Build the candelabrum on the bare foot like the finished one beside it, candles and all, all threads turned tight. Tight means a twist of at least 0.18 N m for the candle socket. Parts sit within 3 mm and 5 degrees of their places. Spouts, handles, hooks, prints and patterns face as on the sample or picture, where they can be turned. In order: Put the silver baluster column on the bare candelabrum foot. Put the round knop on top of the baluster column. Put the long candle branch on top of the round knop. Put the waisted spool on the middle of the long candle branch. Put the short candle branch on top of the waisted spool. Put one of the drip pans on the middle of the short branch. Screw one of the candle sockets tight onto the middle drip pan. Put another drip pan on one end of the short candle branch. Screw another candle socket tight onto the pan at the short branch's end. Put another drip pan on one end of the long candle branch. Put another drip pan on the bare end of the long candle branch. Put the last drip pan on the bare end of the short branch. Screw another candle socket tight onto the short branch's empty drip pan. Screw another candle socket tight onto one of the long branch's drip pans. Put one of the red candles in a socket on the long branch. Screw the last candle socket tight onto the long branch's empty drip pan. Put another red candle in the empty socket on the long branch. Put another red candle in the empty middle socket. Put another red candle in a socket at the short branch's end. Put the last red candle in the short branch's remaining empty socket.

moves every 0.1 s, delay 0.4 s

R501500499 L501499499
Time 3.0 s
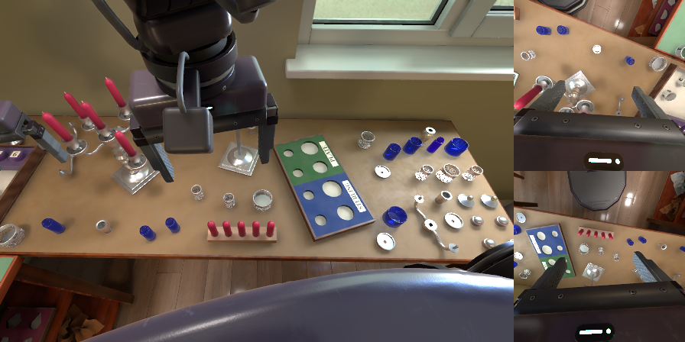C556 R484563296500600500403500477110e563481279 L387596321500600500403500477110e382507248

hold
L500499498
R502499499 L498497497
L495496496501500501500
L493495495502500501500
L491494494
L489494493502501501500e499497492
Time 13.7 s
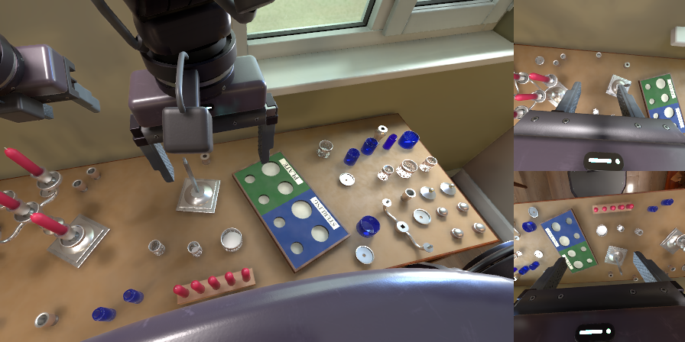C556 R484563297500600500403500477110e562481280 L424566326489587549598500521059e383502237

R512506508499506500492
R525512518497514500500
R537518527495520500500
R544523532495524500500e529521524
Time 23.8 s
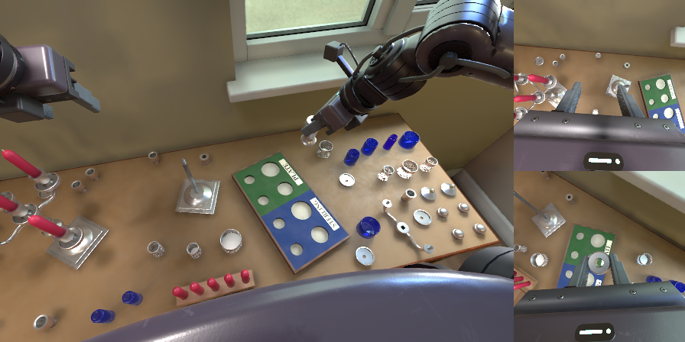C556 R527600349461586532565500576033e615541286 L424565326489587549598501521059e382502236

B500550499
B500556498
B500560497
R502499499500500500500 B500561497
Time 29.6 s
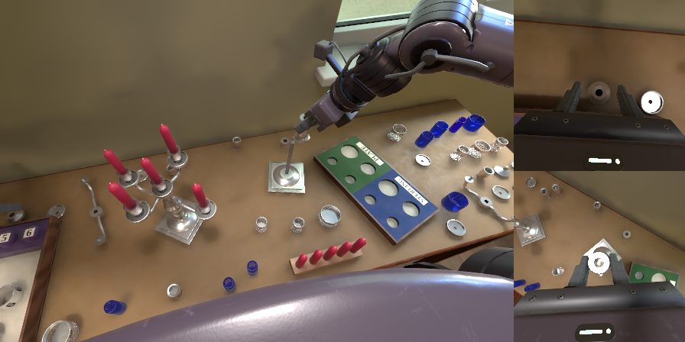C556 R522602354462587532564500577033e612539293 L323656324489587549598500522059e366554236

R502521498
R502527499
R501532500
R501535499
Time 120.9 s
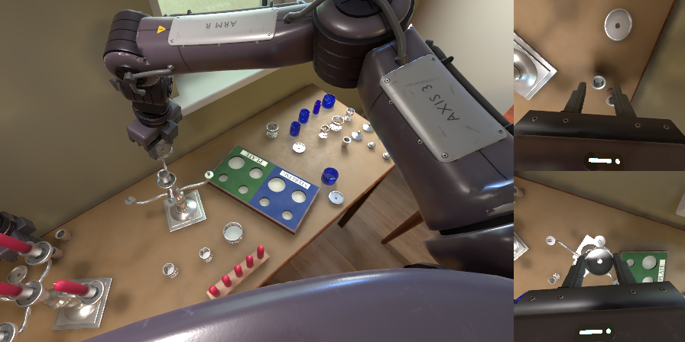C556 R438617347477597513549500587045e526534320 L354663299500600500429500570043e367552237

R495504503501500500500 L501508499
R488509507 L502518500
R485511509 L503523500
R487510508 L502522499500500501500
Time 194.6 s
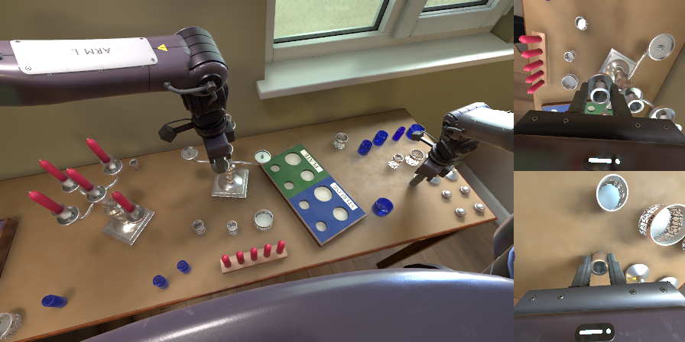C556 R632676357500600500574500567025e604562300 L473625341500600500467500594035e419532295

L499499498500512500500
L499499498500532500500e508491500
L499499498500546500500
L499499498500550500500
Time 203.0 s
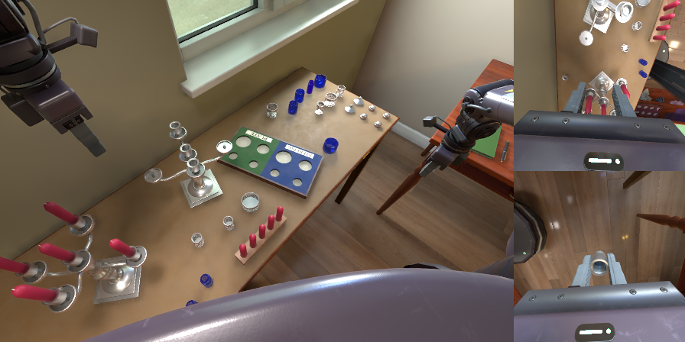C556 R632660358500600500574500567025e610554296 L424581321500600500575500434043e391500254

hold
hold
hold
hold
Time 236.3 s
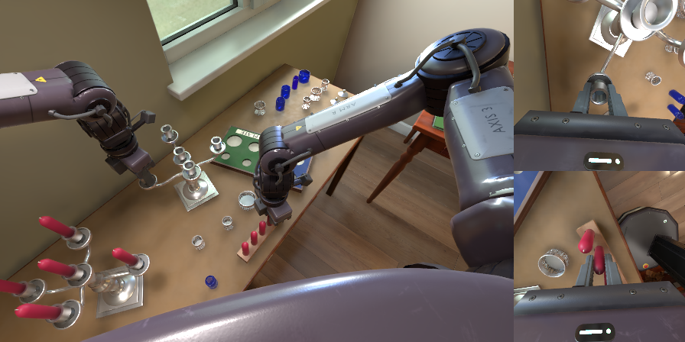C556 R507663320500600500546500411017e567550324 L423636337500600500567500425026e391532279

L500500499500550500500
L500500499500531500500
L501500499500511500500
hold
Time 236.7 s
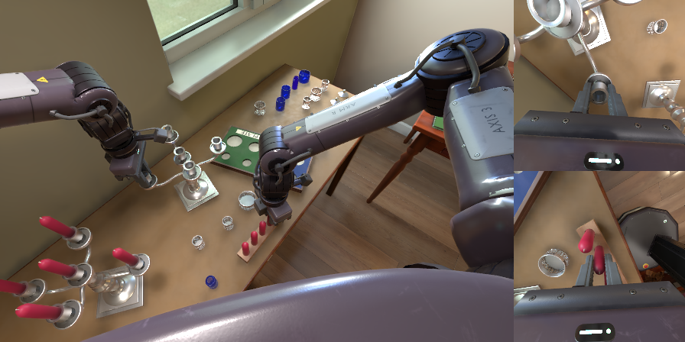C556 R507663320500600500546500411017e567550324 L423636337500600500489500401026e391532279

hold
L500500499500500500510
L500500499500500500509
hold
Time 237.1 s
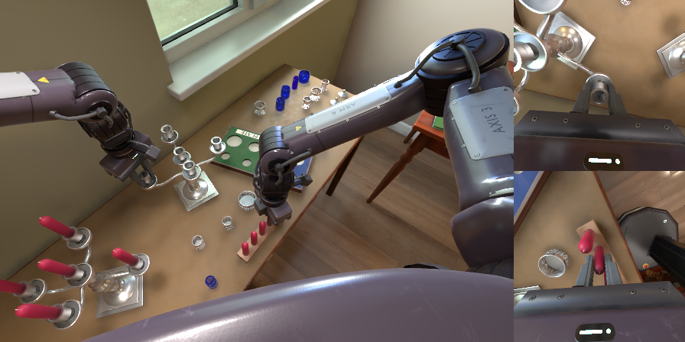C556 R507663320500600500546500411017e567550324 L423637337500600500453500412026e393530280

hold
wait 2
L501499499500488500500
L501499499500466500500
L500499499500451500500
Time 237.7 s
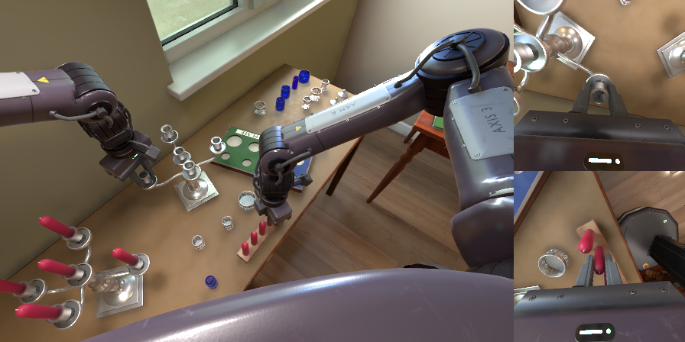C556 R507663320500600500546500411017e567550324 L423637337500600500453500412035e393530280

L500499498500446500500
L500499498500446500500
L500499499500446500500
L501500499500446500500
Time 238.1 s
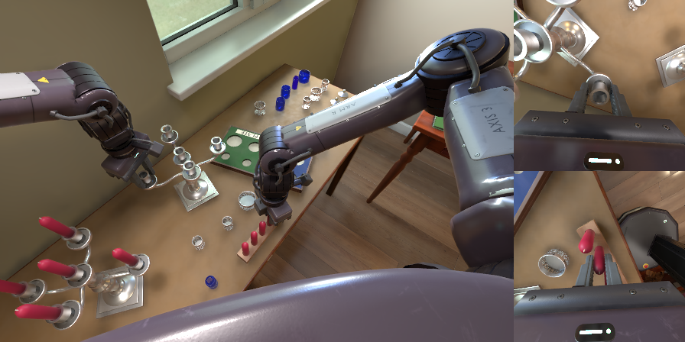C556 R507663320500600500546500411017e567550324 L423637337500600500485500401035e391533279

L501500499500447500500
L500499499500446501500e499510501
L500499499500446501500
L501500499500446500500e502500502
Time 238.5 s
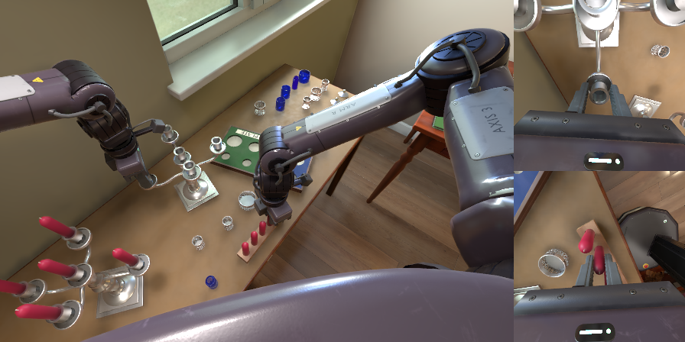C556 R507663320500600500546500411017e567550324 L423637337500600499562499422035e388539278

L501500499500446500500
L501498499500447500500e501499501
L501499499500446500500e502500502
L501499499500446500500e502501502
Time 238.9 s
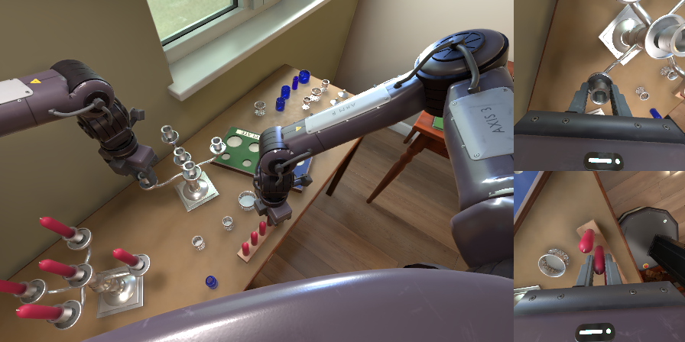C556 R507663320500600500546500411017e567550324 L423637337500600500600500492035e387542278

L500499499500446500500e502500502
L500499499500446500500e502500502
L501499499500446501500e503499503
L501500499500446501500
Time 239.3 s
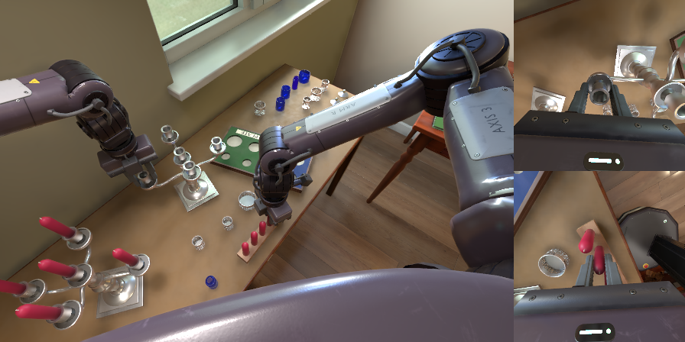C556 R507663320500600500546500411017e567550324 L423637337501600500574500567035e387542277

L501499499500446500500e503500503
L500499498500446500500
L500499499500447500500e502499502
L500500499500446500500e503499503
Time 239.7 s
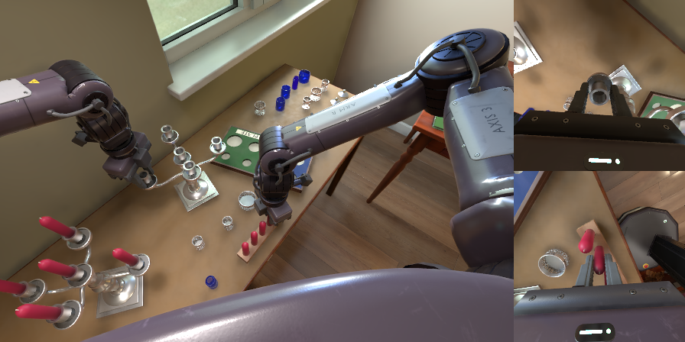C556 R507663320500600500546500411017e567550324 L423637337500600500501500600035e387542278

L501499499500446500500e503500503
L501499498500446500500e502501502
L500499499500446500500
L500499499500446500500e503500503
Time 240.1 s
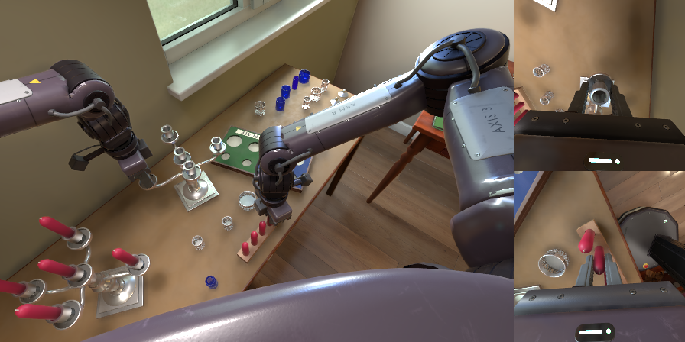C556 R507663320500600500546500411017e567550324 L423637337500600500428500569035e388541278

L500500499500446500500
L501499499500459500500
L500499498500480500500e502501502
hold
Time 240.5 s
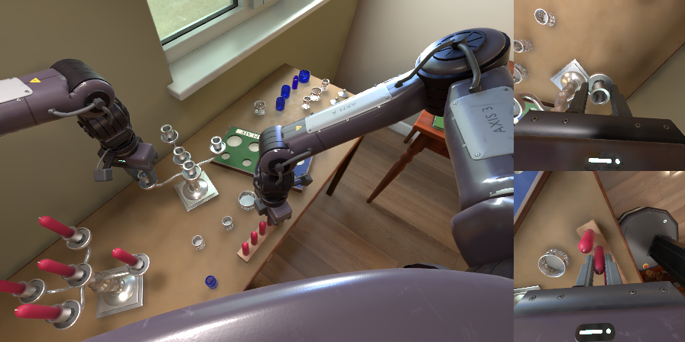C556 R507662320500600500546500411017e567550324 L423636337500600500400500494035e388541278

L501499499
L501500499500501500466
hold
L500499498500500500500
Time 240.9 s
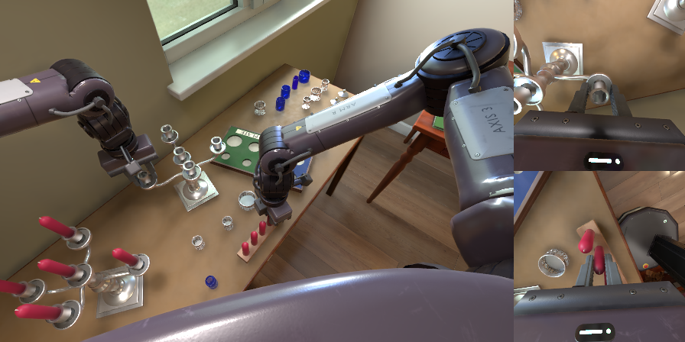C556 R507663320500600500546500411017e567550324 L423636337500600500415500448035e388542278

hold
hold
hold
L500499499500512500500
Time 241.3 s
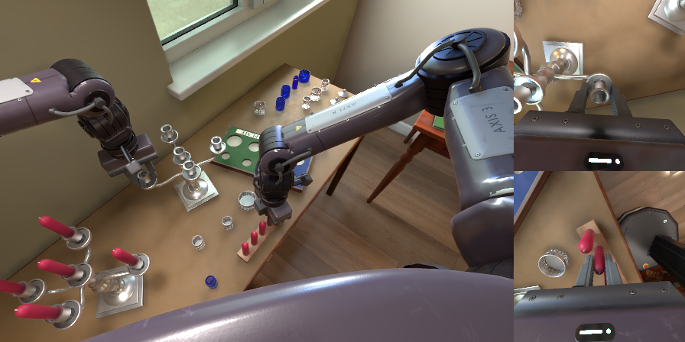C556 R507663320500600500546500411017e567550324 L423637337500600500414500448031e387542278

L501499499500534500500
L501499499500550500500
L500499499500554500500e506489504
L500499499500554500500
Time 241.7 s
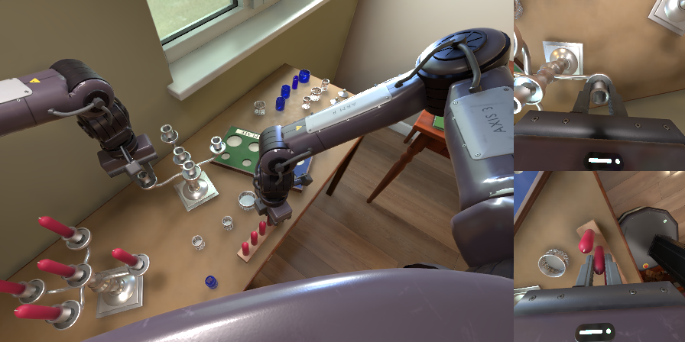C556 R507662320500600500546500411017e567550324 L423637337500600500413500450026e387542277

L500499499500554500500
L500499499500555500500e506488503
L500499499500555500500
L500499499500555500500
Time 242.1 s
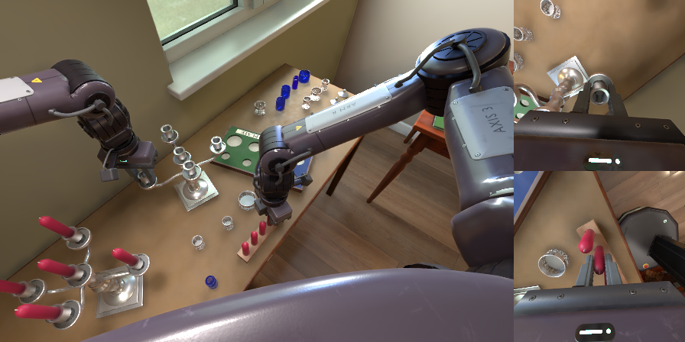C556 R507663320500600500546500411017e567550324 L423637337500600500402500521026e389538278

L500499499500554500500e503498502
L500499499500554500500
L500499499500554500500e502500502
L500499499500555500500e499505501
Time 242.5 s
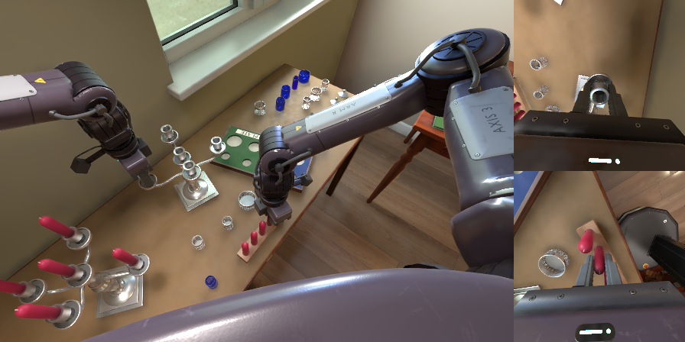C556 R507663320500600500546500411017e567550324 L423637337500600500450500587026e391533279

L500499499500555500500
L500499499500554500500e502501502
L500499499500554500500
L500499499500555500500e501503502
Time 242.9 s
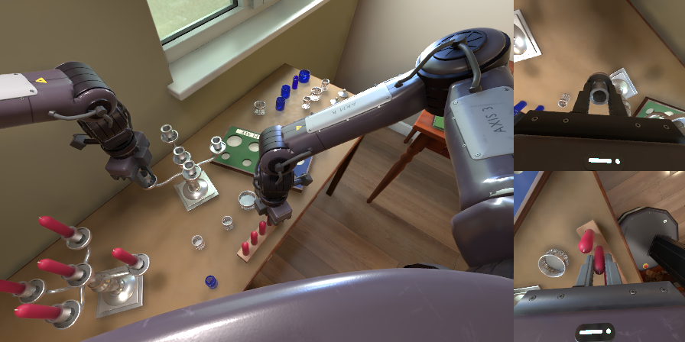C556 R507663320500600500546500411017e567550324 L423637337500600500530500596026e390533279

L500499499500555500500
L500499499500554500500e502501502
L500499499500555500500
L500499499500555500500e503501503
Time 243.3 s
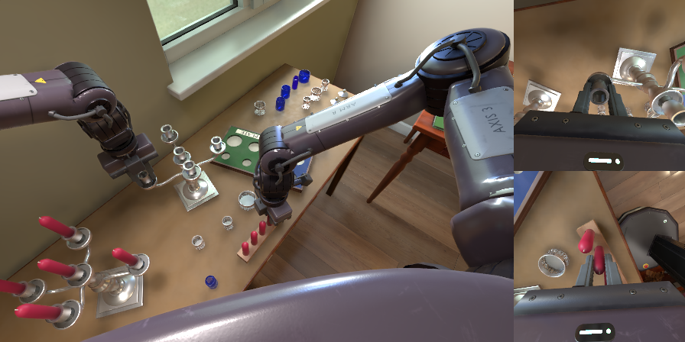C556 R507663320500600500546500411017e567550324 L423637337500600500591500542026e391533279

L500499499500554500500e500506502
L500499499500554500500
L501499499500555500500e504501504
L501499499500555500500e503501503
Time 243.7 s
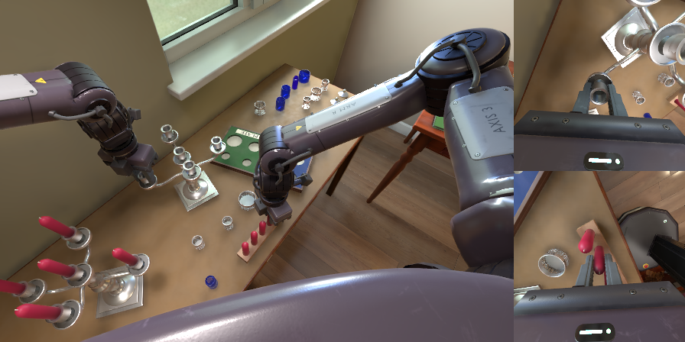C556 R507663320500600500546500411017e567550324 L423637337500600500592500461026e391532279

L501499499500554500500
L501499499500554500500
L501499499500555500500
L501499499500543500500
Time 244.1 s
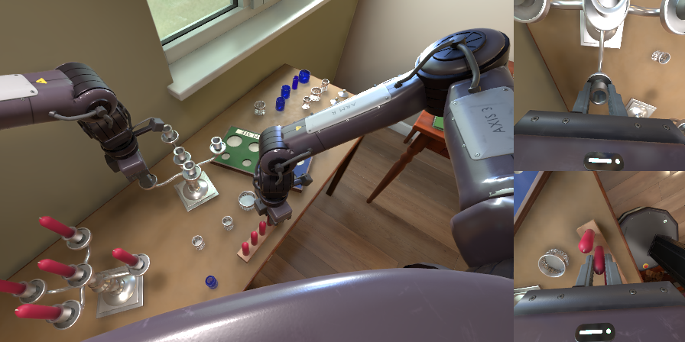C556 R507663320500600500546500411017e567550324 L423637337500600500534500406026e391533279

L500499499500520500500
hold
hold
L501499499500500500510
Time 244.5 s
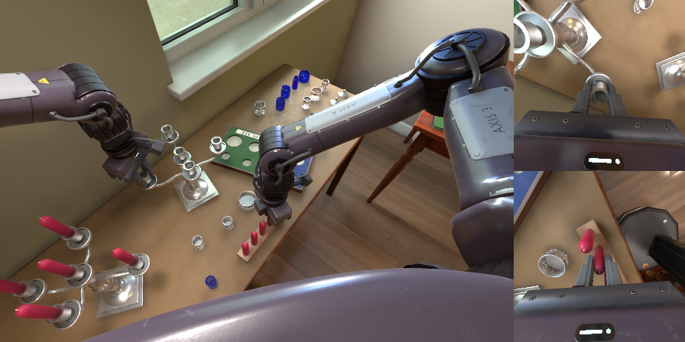C556 R507663320500600500546500411017e567550324 L423637337500600500456500410026e393528280

L501499499500500500509
hold
hold
L500499498500496500500
L500499498500477500500
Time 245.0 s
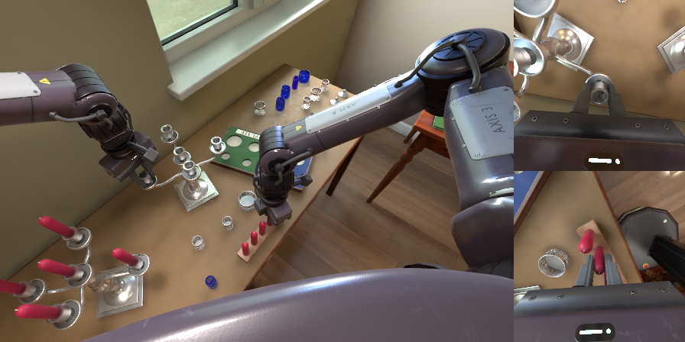C556 R507663320500600500546500411017e567550324 L423637337500600500447500415026e394528280

L500499499500457500500
L500500499499448500500
L500500499500446500500
L500499499500445500500
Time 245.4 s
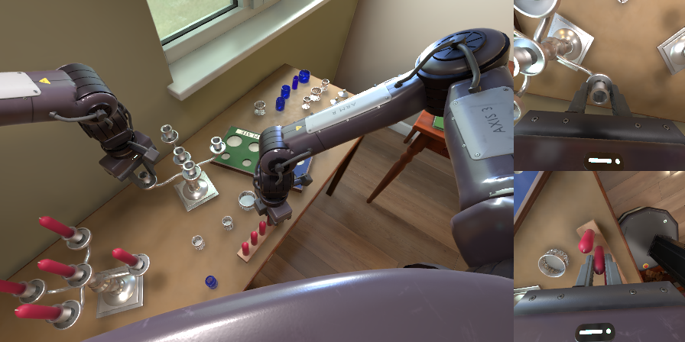C556 R507663320500600500546500411017e567550324 L423637337500600500453500412035e393529279

L501499498500445500500
L501499498500446500500
L500499499500446500500e499510501
L500500499500446500500
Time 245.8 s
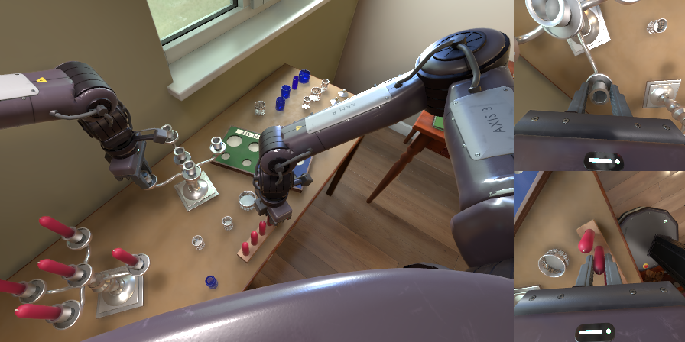C556 R507663320500600500546500411017e567550324 L423637337500600500530500404035e390535279

L501500499500446501500
L501499499500446500500e502508503
L500499499500445500500e502500502
L501499499500445500500
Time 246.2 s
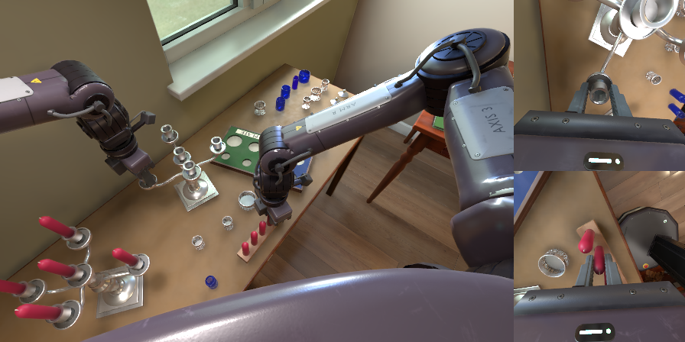C556 R507663320500600500546500411017e567550324 L423637337501600500590499457035e388540278

L501499499500446500500e503500503
L500499499500446500500
L501499499500446500500e503501503
L500500498500446500500e502500502
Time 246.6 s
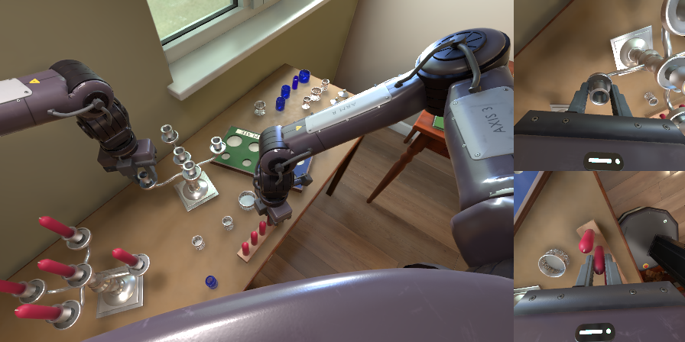C556 R507663320500600500546500411017e567550324 L423637337500600500592500538035e387542277

L501499499500446500500e502498502
L501499499500445500500e503500503
L501499499500445500500e504502504
L500499499500446500500e503501503
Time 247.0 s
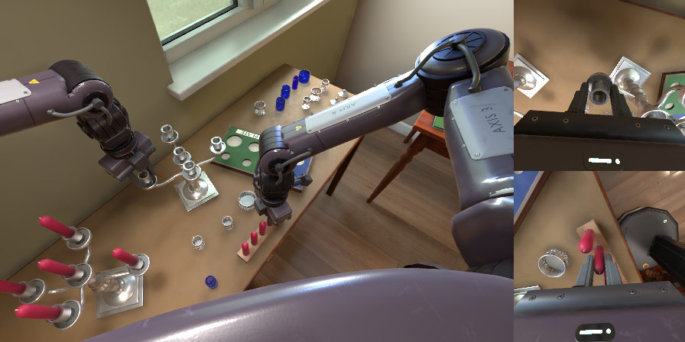C556 R507663320500600500546500411017e567550324 L423637337500600500535500594035e387541277

L500499499500446500500
L500499499500446500500e503500503
L500500499500449500500
L501499499500469500500
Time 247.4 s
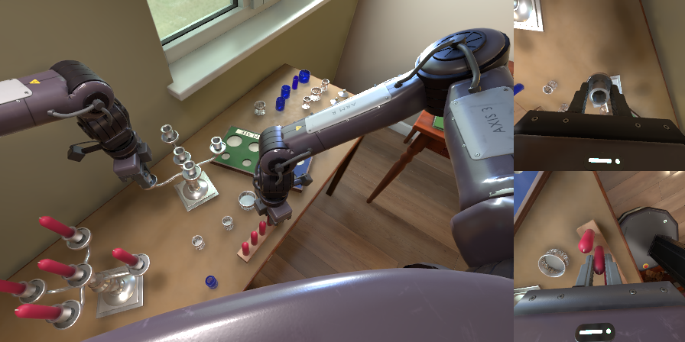C556 R507663320500600500546500411017e567550324 L423637337500600501454500589035e387541277

L500499498500489500500
hold
L501500498500500500465
L501500499
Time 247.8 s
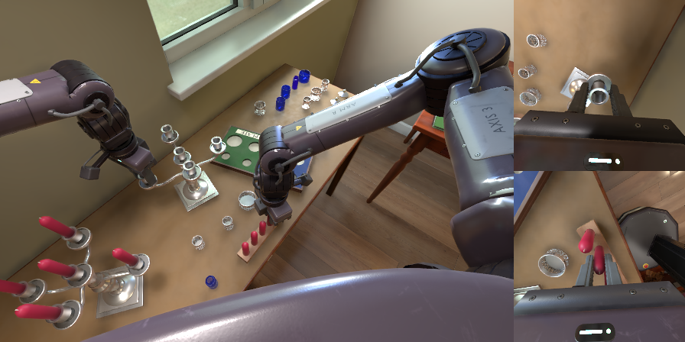C556 R507663320500600500546500411017e567550324 L423637337500600500406500533035e387542277

hold
hold
hold
hold
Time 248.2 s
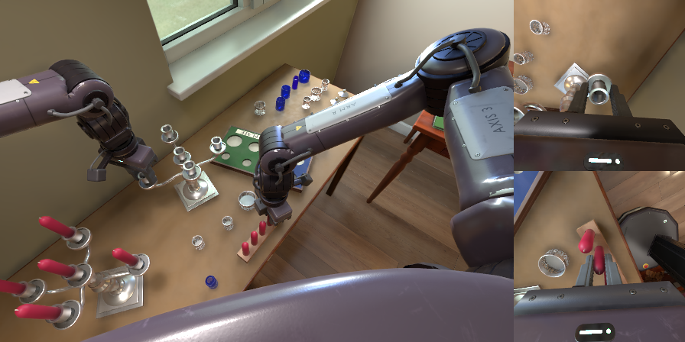C556 R507663320500600500546500411017e567550324 L423637337500600500404500529035e387543277

L500499499500504500500
L500499499500521500500e505493504
L500499499500540500500
L500499499500549500500
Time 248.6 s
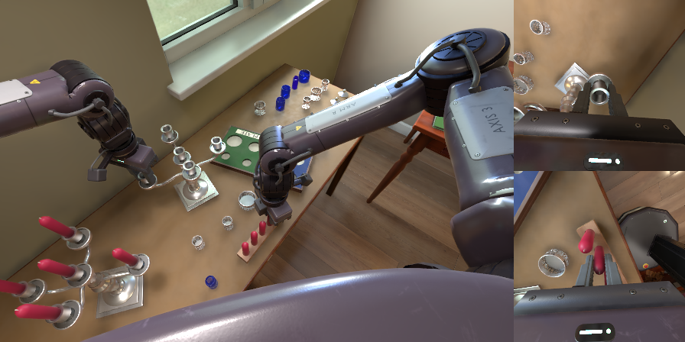C556 R507663320500600500546500411017e567550324 L423637337500600500404500529026e387543277

L500499499500550500500
L500499499500550500500e506490504
L500499499500551500500
L500499499500551500500
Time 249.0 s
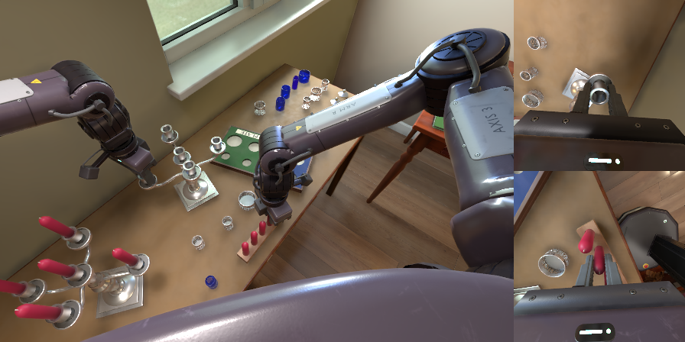C556 R507663320500600500546500411017e567550324 L423637337500600500424500565026e388539278

L500499499500550500500e507490504
L500499499500550500500e505495503
L500499499500551500500
L500499499500550500500e502501502
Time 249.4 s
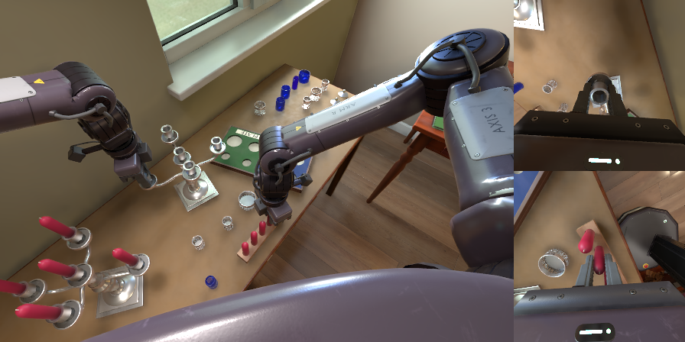C556 R507663320500600500546500411017e567550324 L423637337500600500491500600026e390535279

L500499499500550500500
L500499499500551500500e501503502
L500499499500551500500
L500499499500550500500e501503502
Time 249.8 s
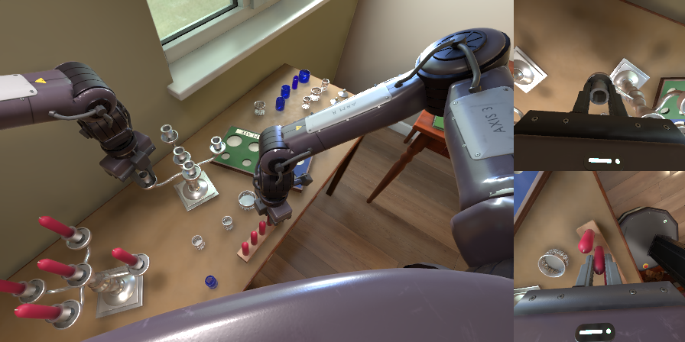C556 R507662320500600500546500411017e567550324 L423637337500600500563500578026e391533279

L500500499500550499500
L500500499500550499500e501503502
L500500499500551500500
L501500499500551500500e502501502
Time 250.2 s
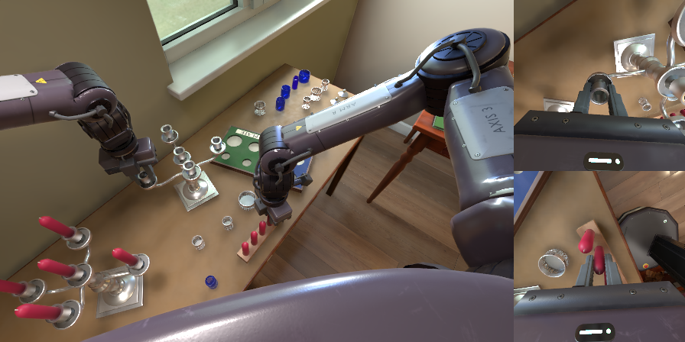C556 R507663320500600500546500411017e567550324 L423637337500600500599500512026e391533279

L501500499500550499500
L501500499500550499500e501504502
L501500499500551500500
L501500499500551500500e503500503
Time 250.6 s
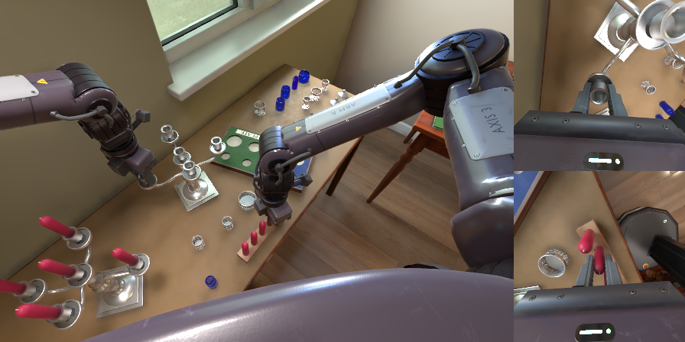C556 R507663320500600500546500411017e567550324 L423637337500600500580500440026e391533279

L500500499500547500500e502501502
L500500499500530500500
L499500499499512500500
hold
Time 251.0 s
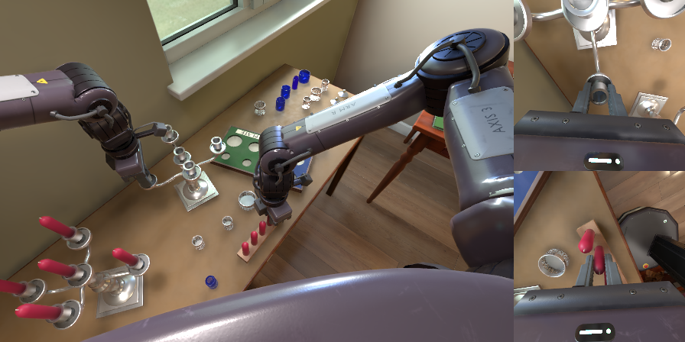C556 R507663320500600500546500411017e567550324 L423637337500600500517500401026e391533279

hold
L500500499500500500512
hold
hold
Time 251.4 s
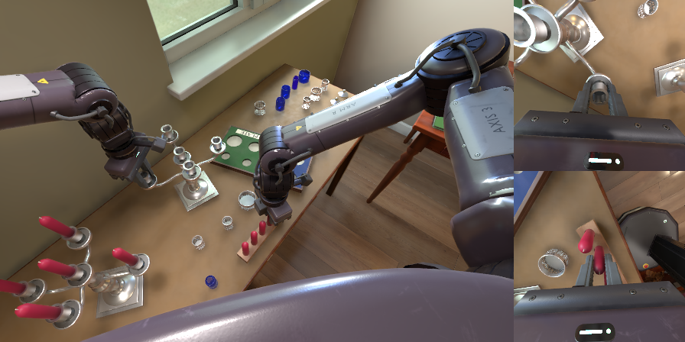C556 R507663320500600500546500411017e567550324 L423637337500600500481500402026e391533280

hold
hold
hold
R501498499 L501497498
R501490499 L501490498
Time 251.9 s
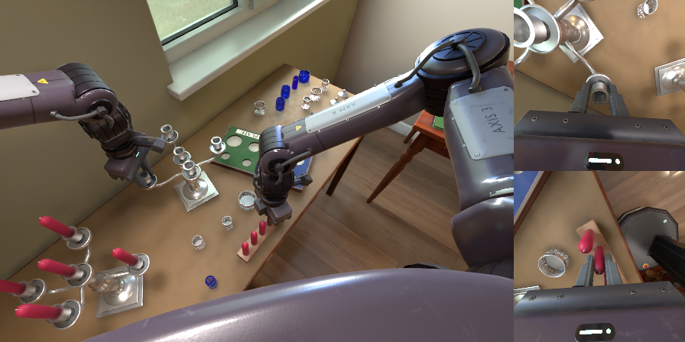C556 R507663320500600500546500411017e567550324 L423637337500600500481500402038e391533279

R500480500 L501483499500500500496
R497472503 L500479499
R492468507 L500481498
R485461514 L500488499
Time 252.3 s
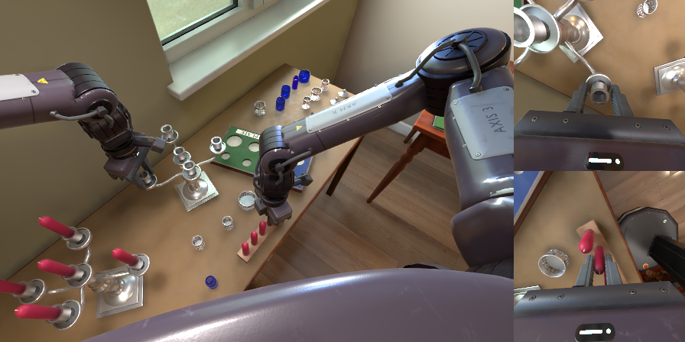C556 R507661320500600500546500411017e568549323 L423636337500600500481500402038e391532279

R479454522e486475500
R474452527e481473500
R471453529
R469455531
